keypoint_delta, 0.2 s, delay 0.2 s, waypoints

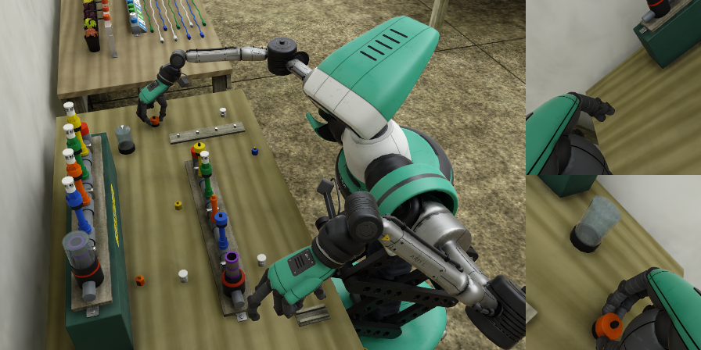R -368 977 1377, -4 100 -1, -90 -4 -43, 23, tips 15 26 124, 24 64 125, 6 65 125, -10 40 64, -21 39 58. L 38 729 494, 0 100 0, 96 0 27, 96, tips 15 12 123, 24 -105 124, 6 -106 125, -10 -40 66, -21 -39 59. Base. Camera 1001, 0 67 75, 100 1 0

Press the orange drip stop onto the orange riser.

R500498500486500493513501506t502515497i499493498m499492497r500500496l501501497 L500500500t500500500i499500500m500500500r500500500l500500500 B500500500
